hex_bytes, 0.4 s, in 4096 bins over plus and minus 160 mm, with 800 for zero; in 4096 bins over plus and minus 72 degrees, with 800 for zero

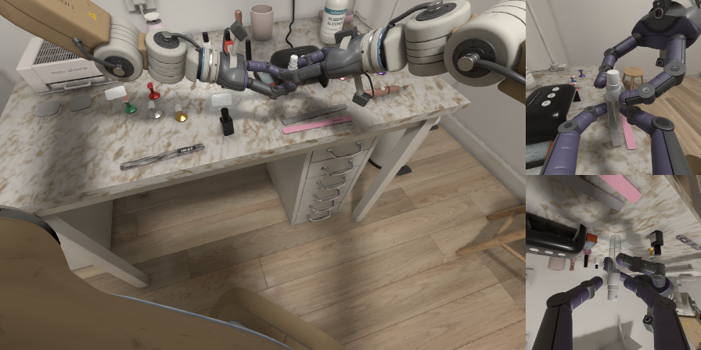R 61 267 451, -67 48 56, -64 0 -77, 30, tips 0 -24 146, 0 23 146. L 52 302 453, 94 31 15, 16 0 -99, 12, tips 0 15 145, 0 -14 146. Camera 409, 0 81 58, 100 0 0

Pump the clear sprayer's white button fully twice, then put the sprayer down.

69978A7008066F3815C29800800800800800800800800800800800800FF6800800800800800800
